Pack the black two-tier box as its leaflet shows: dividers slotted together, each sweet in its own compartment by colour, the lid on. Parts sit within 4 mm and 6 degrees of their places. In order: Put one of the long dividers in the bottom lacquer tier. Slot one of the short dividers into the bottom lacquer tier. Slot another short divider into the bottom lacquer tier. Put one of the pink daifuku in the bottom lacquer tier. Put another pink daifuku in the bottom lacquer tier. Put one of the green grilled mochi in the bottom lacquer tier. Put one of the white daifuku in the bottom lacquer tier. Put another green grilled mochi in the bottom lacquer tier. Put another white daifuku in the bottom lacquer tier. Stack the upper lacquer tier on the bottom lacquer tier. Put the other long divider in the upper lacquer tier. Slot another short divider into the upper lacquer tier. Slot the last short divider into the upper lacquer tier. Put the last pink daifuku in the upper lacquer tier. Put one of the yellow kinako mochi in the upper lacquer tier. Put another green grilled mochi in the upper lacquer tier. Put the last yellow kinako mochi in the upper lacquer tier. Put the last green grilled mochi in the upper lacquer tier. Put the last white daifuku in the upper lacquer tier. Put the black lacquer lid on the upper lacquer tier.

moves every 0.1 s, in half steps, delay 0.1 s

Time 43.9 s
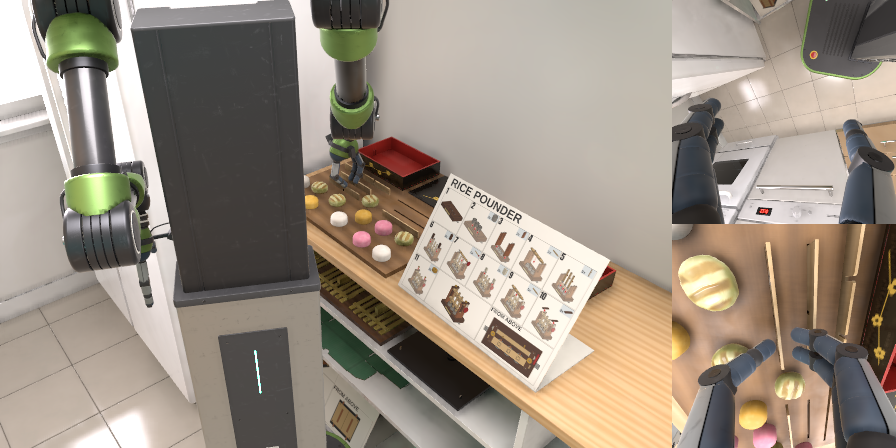C535 R506735652513599510578484561016t500483645i512516646m488516646e508650575 L393719523495597524521525405126t500575645i512426647m488426647e411640444

hold
R499512496
R499524493499500501500
R499532493
R499530496
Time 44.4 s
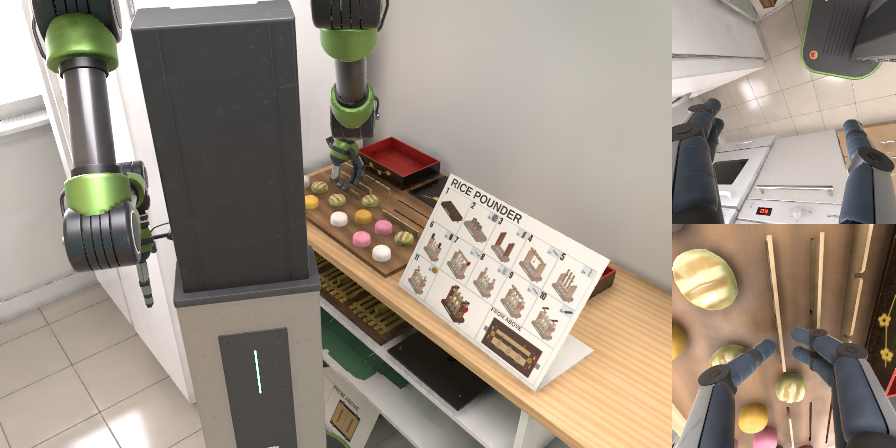C535 R506738651513599509578484561016t500483645i512516646m488516646e508650576 L393719523495597524521525405126t500575645i512426647m488426647e411640444

R499520496
R500510497
hold
Rt500503500i500496500m500497500
Rt500504500i500495500m500496500
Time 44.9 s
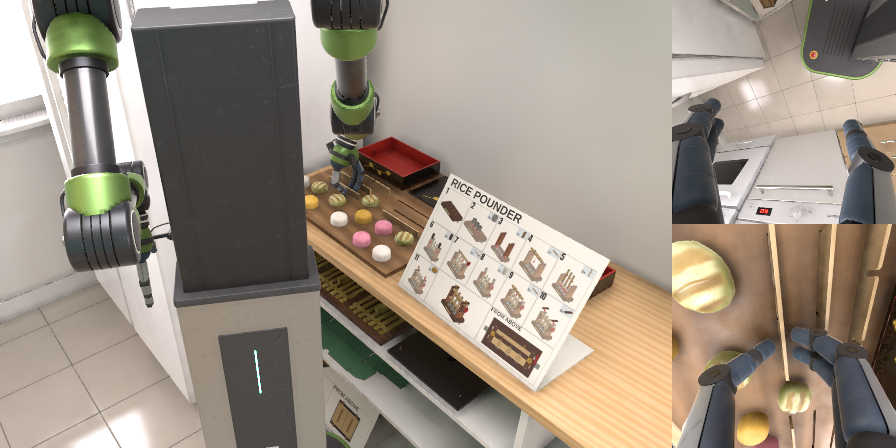C535 R506741651512599509578485561015t500483645i512515646m488516646e509649578 L393719523495597524521525405126t500575645i512426647m488426647e411640444

Rt500504500m500496500
Rt500504500i500495500m500496500
Rt500504500i500495500m500496500
Rt500504500i500495500m500496500
Rt500504500i500495500m500496500
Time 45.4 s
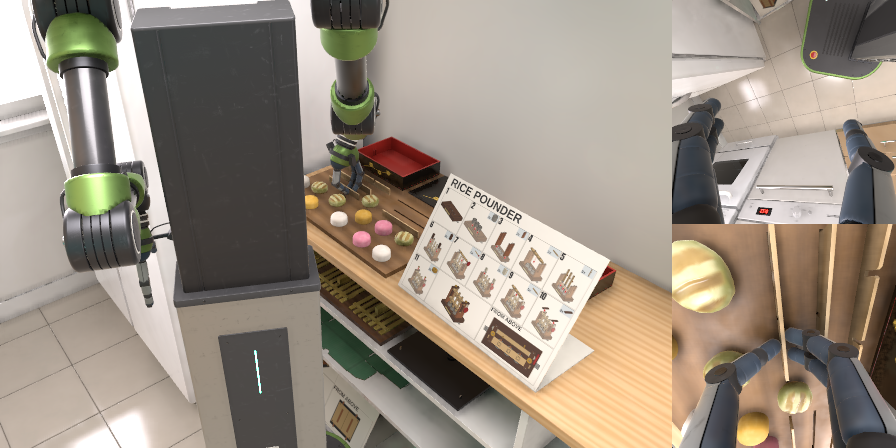C535 R506741651512599509578485561003t500489645i512508647m488510646e509649578 L393719523495597524521525405126t500575645i512426647m488426647e411640444

Rt500499500i500499500m500495500
Rt500499500m500495500
Rt500509496i500492496m500494497
Rt500520490i500485493m500489494
Rt500526485i500481490m500484491
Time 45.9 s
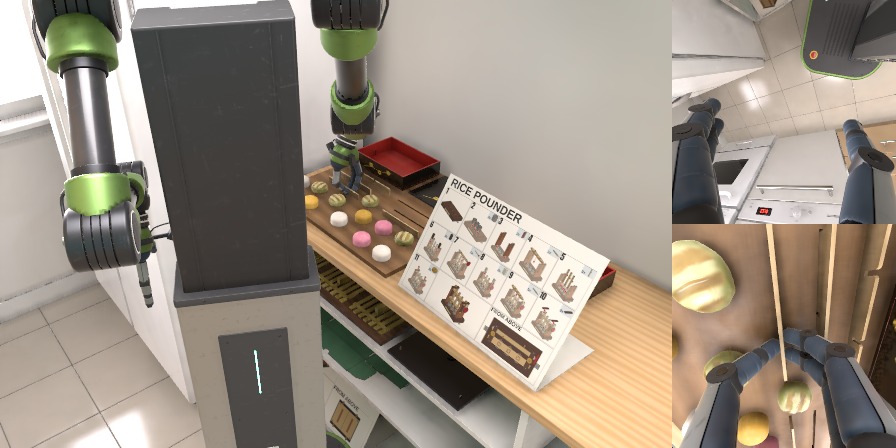C535 R506741651512599509578485561000t500490645i512506646m488507646e509649578 L393719523495597524521525405126t500575645i512426647m488426647e411640444

Rt500524486i500481490m500483491
Rt500522488
hold
hold
R499488499
R499476499
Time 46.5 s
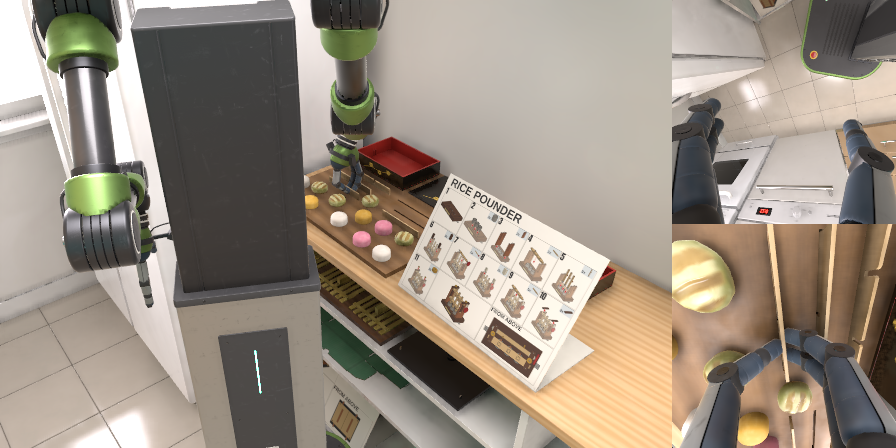C535 R506741651512599509578485561000t500492644i512506646m488507646e509649578 L393719523495597524521525405126t500575645i512426647m488426647e411640444

R503456500503500500500
R513438499504496499500
R544432498510484493500
R580436495516470485500
R618452487521460481500
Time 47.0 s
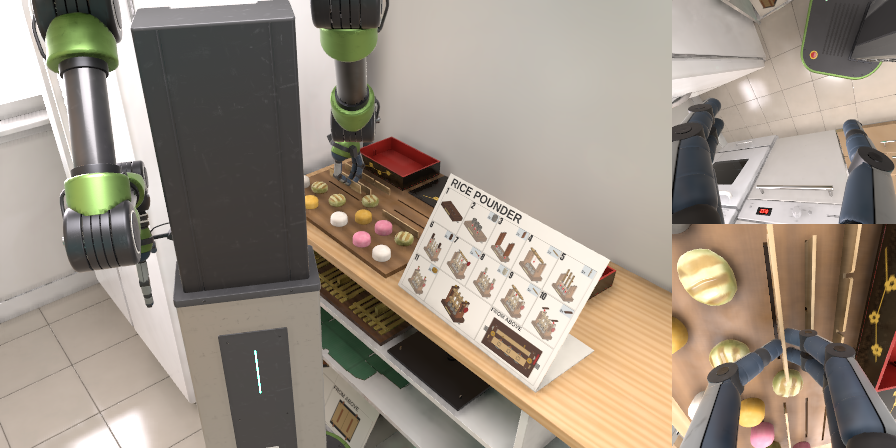C535 R508733651513598512576483562000t500492644i512506646m488507646e509652573 L393719523495597524521525405126t500575645i512426647m488426647e411640444

R643464476522452477500
R656478458521450478500
R660484441518452478500
R658488427514454482500
R653488415509454483500
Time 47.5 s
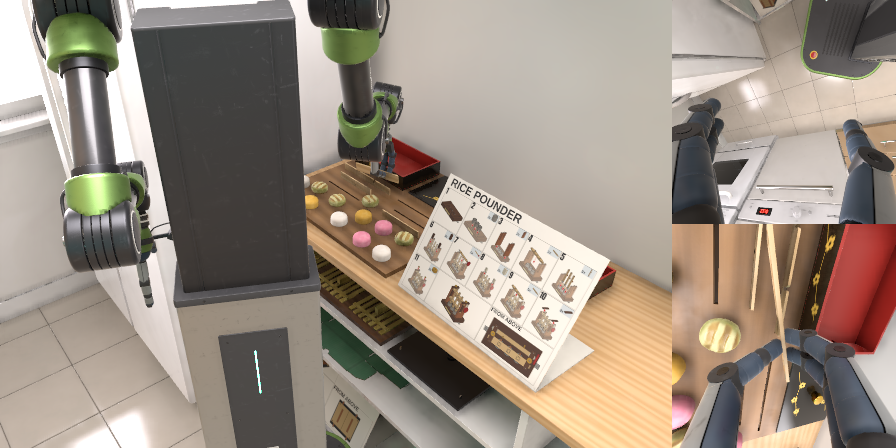C535 R535726647518593531551464578000t500492644i512506646m488507646e514658560 L393719523495597524521525405126t500575645i512426647m488426647e411640444

R648486404506456486500
R642482398503456486500
R640476395501458489500
R638470393498458491500
R637464392495458494500
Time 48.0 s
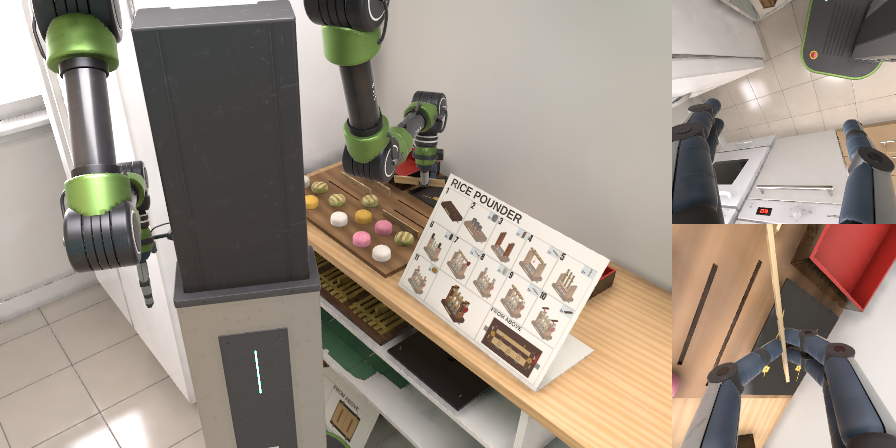C535 R567722628514590541519456588000t500492644i512506646m488507646e519662546 L393719523495597524521525405126t500575645i512426647m488426647e411640444

R633460390492460494500
R631458389489460497500
R629460386487462498500t500521489i500480490m500482490
R629466383486462499500
R629472380484464501500
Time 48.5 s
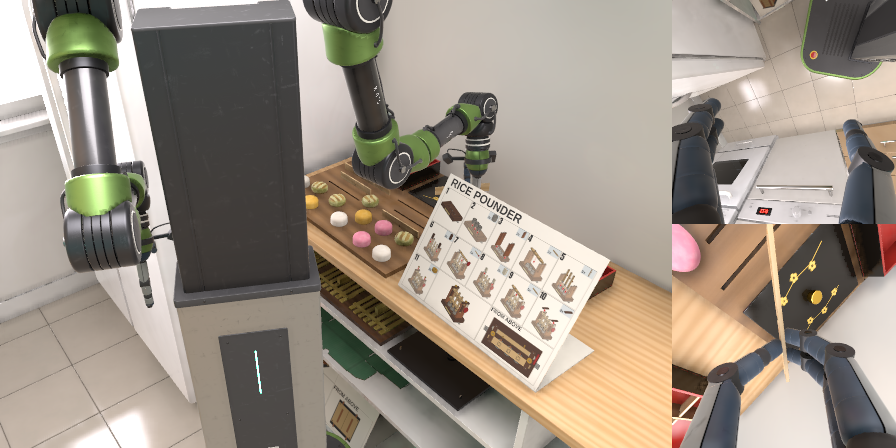C535 R593715606505592539494461592000t500491644i512506646m488506646e527661543 L393719523495597524521525405126t500575645i512426647m488426647e411640444

R626484377483464502500
R623496377483464502500
R622512376483462502500
R619528375483462502500
R615542377483464499500
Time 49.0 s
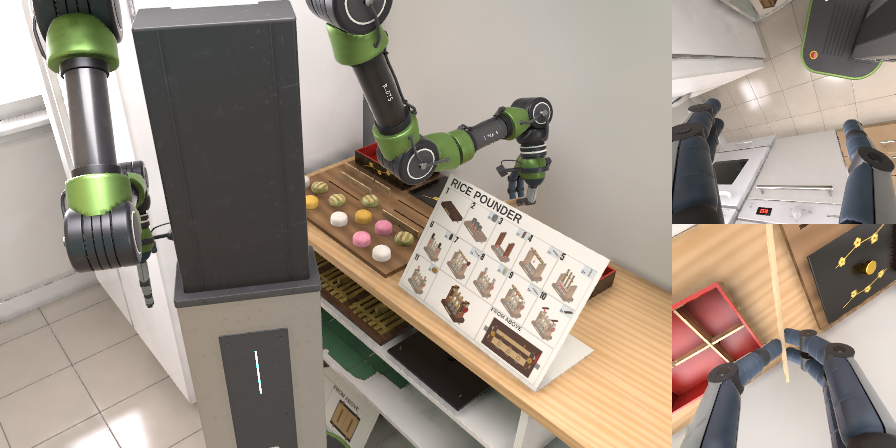C535 R615713585495595530473469591000t500491644i512506646m488506646e538657543 L393719523494597524521525405126t500575645i512426647m488426647e411640444

R608554378483464496500
R596560383483466494500
R583562392485468492500
R564554412488474492500
R544544433492480494500
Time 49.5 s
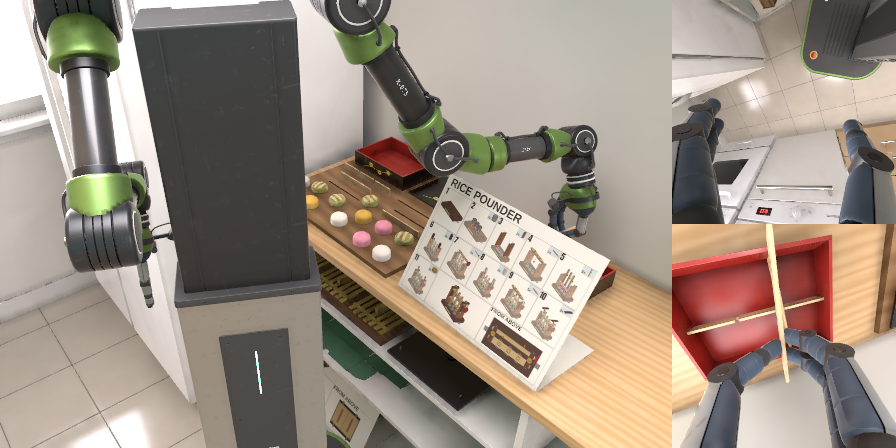C535 R638725560490598517450480584000t500491644i512506646m488506646e555650540 L393719523494597524521525405126t500575645i512426647m488426647e411640444

R526528460495488494500
hold
hold
R500500497
hold
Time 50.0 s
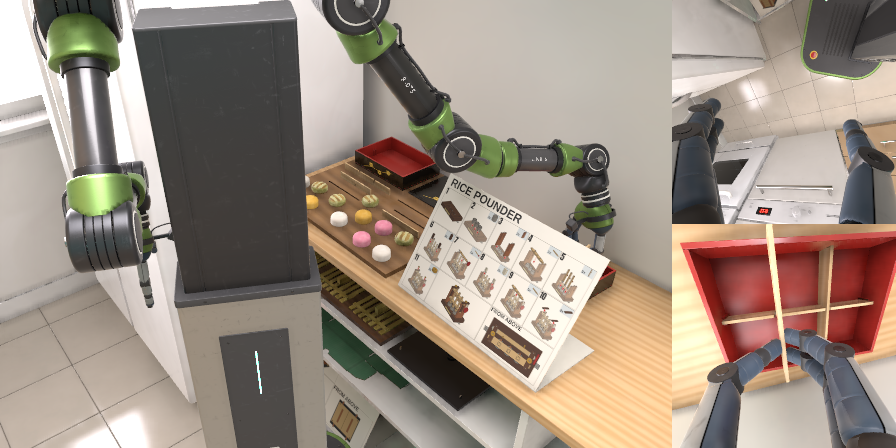C535 R643729553491599513444484581000t500491644i512506646m488506646e557648539 L393719522494597524521525405126t500575645i512426647m488426647e411640445

hold
hold
hold
R496498501
hold
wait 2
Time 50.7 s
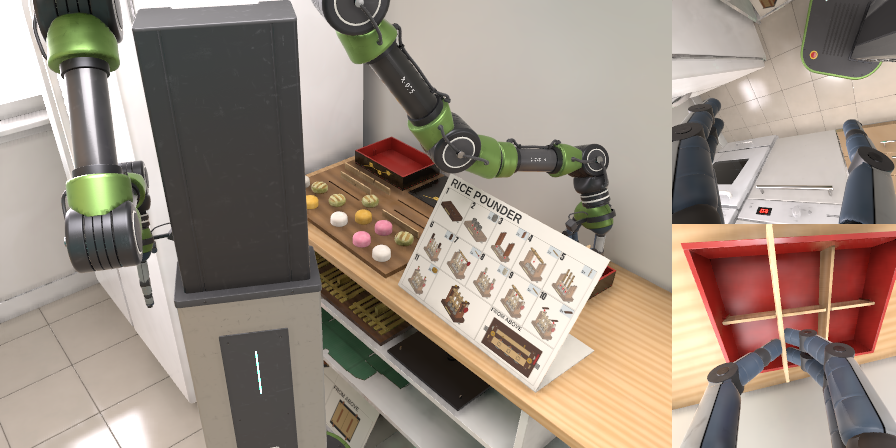C535 R642730553491599513444484581000t500491644i512506646m488506646e557648539 L393719523494597524521525405126t500575645i512426647m488426647e411640444

hold
R499498501499500501500
R500498503496502504500
R501498504493502507500
R501498504491502508500
R501500504
R500504503496500504500
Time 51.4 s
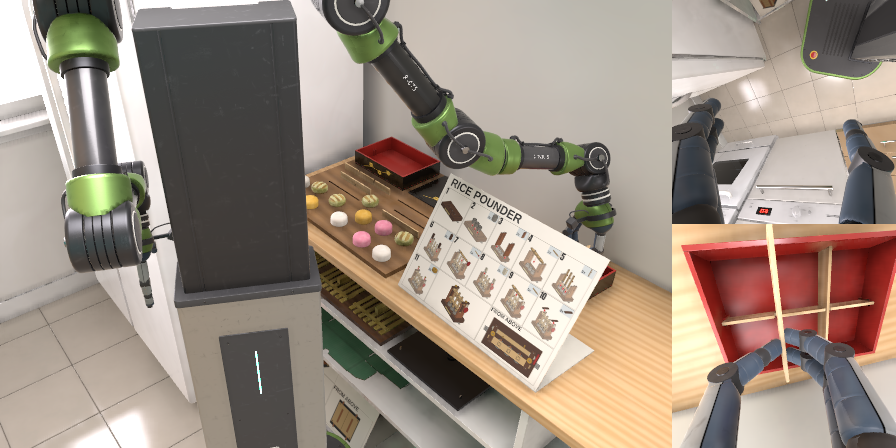C535 R643730553489599510445485582000t500491644i512506646m488506646e560646540 L393719522494597524521525405126t500575645i512426647m488426647e411640444

R499508501
R497510500
R501510501
R503506503
R503506503500500497500
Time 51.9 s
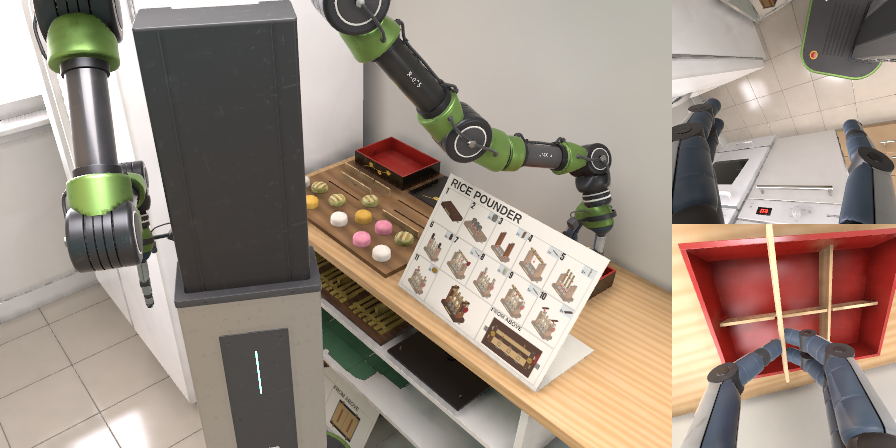C535 R643732554487599508445486582000t500491644i512506646m488506646e563644541 L393719523494597524521525405126t500575645i512426647m488426647e411640445

R500506500503500494500
R496510498505500493500
R496510498505500493500
R496510498
R496512498
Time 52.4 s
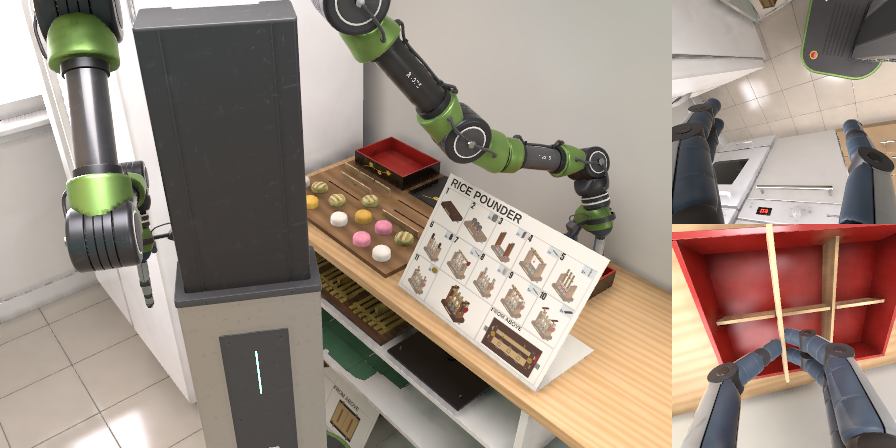C535 R643733554490599510445486582000t500491644i512506646m488506646e562645541 L393719523494597524521525405126t500575645i512426647m488426647e411640445

R496514498501500499500
R497514500
R497514500t500520490i500480489m500482490
R499514499
R497514500
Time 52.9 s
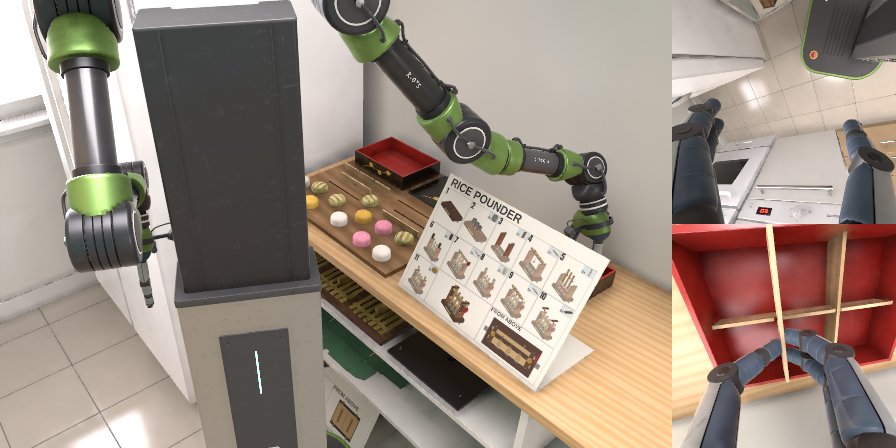C535 R643737554491599511444486582000t500491644i512506646m488506646e562644541 L393719523494597524521525405126t500575645i512426647m488426647e411640445

R499512499
R497512500
R497514500
R497514500
R497514500500500497500
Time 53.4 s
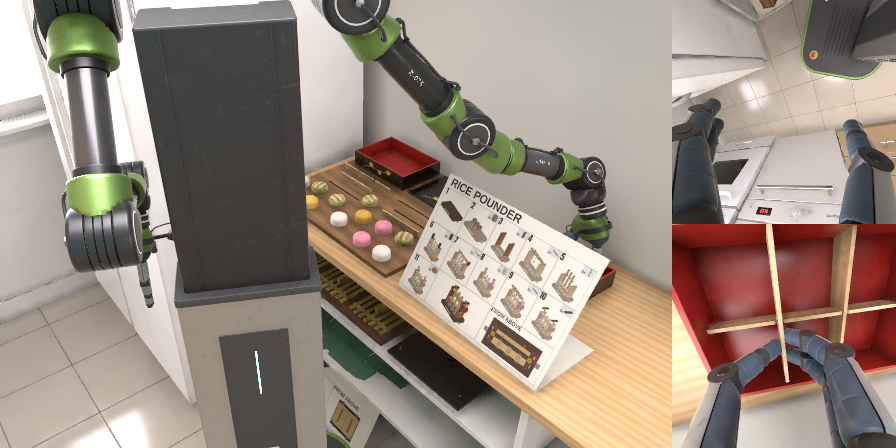C535 R643740554491599511445486582000t500491644i512506646m488506646e565642542 L393719523494597524521525405126t500575645i512426647m488426647e411640445

R497512500t500517492i500484492m500485492
R497508500t500506497i500494497m500494497
Rt500499500i500501500m500501500
Rt500498500i500502500m500502500
Rt500497500i500503500m500503500
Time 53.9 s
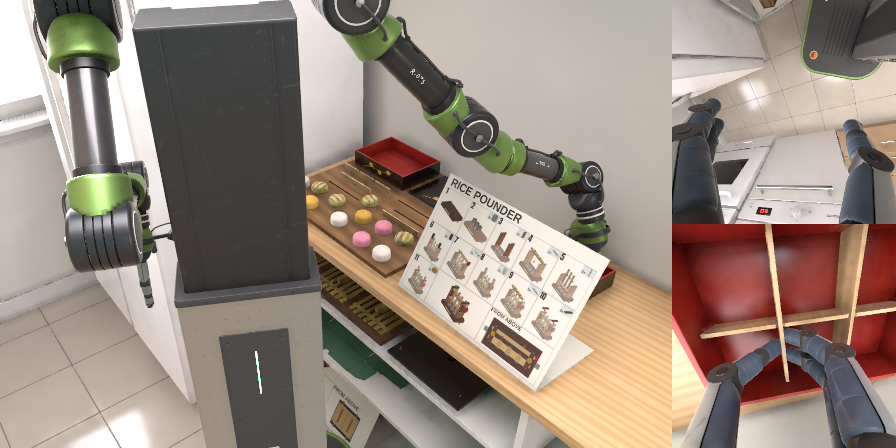C535 R643742554492599511444486582002t500489645i512508647m488508646e566641542 L393719523494597524521525405126t500575645i512426647m488426647e411640445

Rt500497500i500503500m500503500
Rt500497500
Rt500499500i500504500m500503500
Rt500499500m500503500
Ri500503500
hold
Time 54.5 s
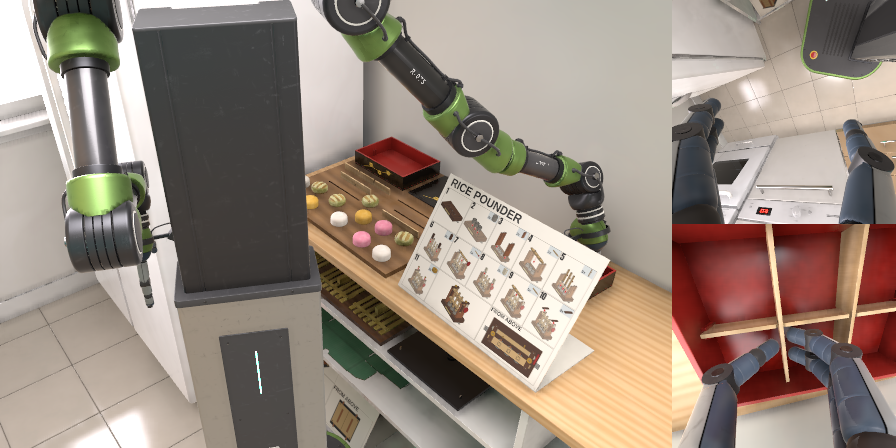C535 R643742554492599511444486582009t500486645i512512646m488512646e566641542 L393719523494597524521525405126t500575645i512426647m488426647e411640445

hold
R499490499t500499501m500501500
R499478499
R499458499
R499438501t500496500i500505500m500505500
R490412509500498503500t500487500i500513500m500513500
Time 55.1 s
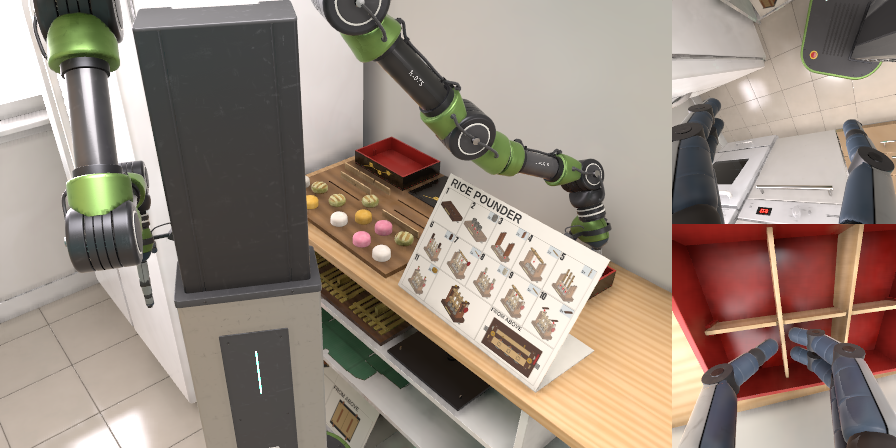C535 R643739554492599511444486582012t500485646i512514647m488514646e563643541 L393719523494597524521525405126t500575645i512426647m488426647e411640445

R478392523500494503500t500479500i500521500m500521500
R454388547498488504500
R427396569497482503500m500511500
R405412586496476504500
R389428595496472504500
